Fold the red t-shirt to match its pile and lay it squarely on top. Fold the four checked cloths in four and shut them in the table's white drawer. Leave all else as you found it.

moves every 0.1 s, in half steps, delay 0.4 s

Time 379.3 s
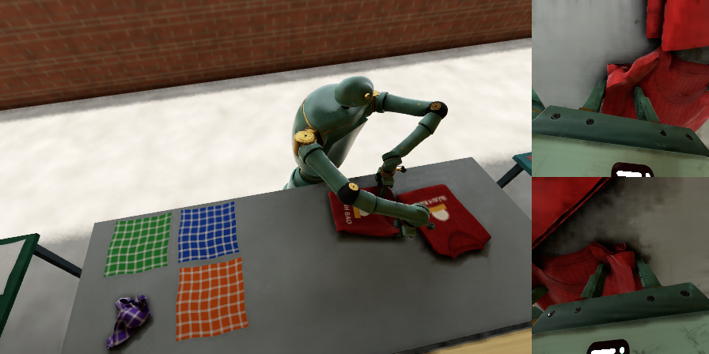C551 R643787391502598520493520402050e575719399 L638788445499598479494479402049e688696495

R501506510516500500494 L493504493496502502493e535604526
R501508510514500500500 L475502493494508503500e525660531
R501508508510498501500 L477500493492506503500e507708547
R499508510510498501500 L512502497490496501500e484712565
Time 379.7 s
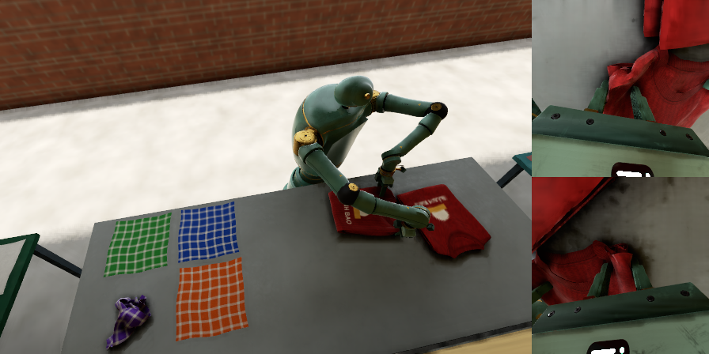C551 R643787392502597526494526404037e575720399 L638788444498596474494474404036e692704498

R499510510510500499500 L532504502492492497500e483638558
R501510512510500499500 L522504503492494497500e490562533
R501510512510500501493 L508504497492498497495
R500512514512500501500 L504506496494500499500
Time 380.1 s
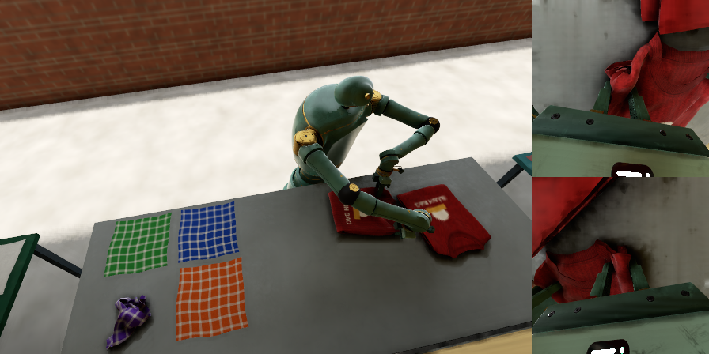C551 R644787392502595532494532406031e577721400 L634787443495595471491470405029e694740507

R501510512510500501494 L505506494494500499490
R500510514 L505506493
R501508510504498500492 L505506493498500500490
R501510510 L503506492500500500490
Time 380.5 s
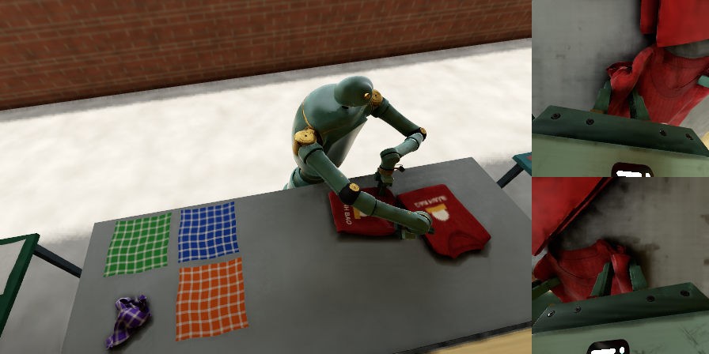C551 R643787393503593537494537407025e577722401 L638787444497594466494466406029e693748511

R500508504502500500493
R500508502502500500493
R500510500
hold
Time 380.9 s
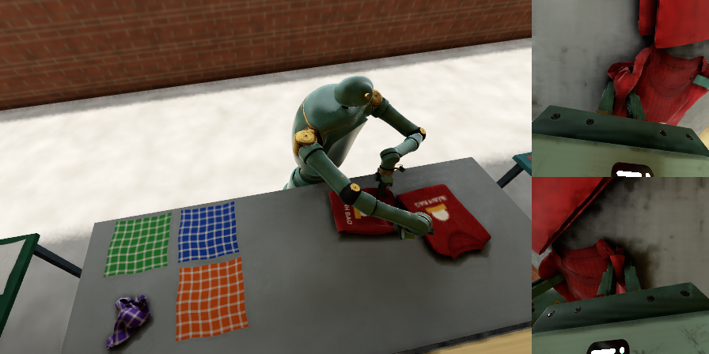C551 R644787394503592540495540409015e578723401 L638788443497593464495464407015e693748511

hold
R500500500500500500500 L500500500500500500500
hold
hold
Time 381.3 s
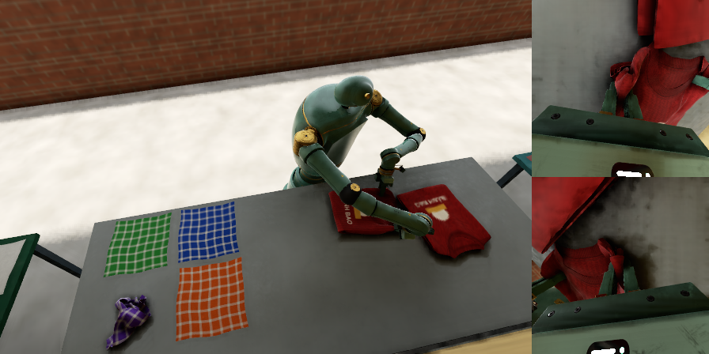C551 R644787395503591542494542409012e578723401 L638788442497593464494464407013e692749511

R500504498500500500510
R500504498500500500503
hold
hold
hold
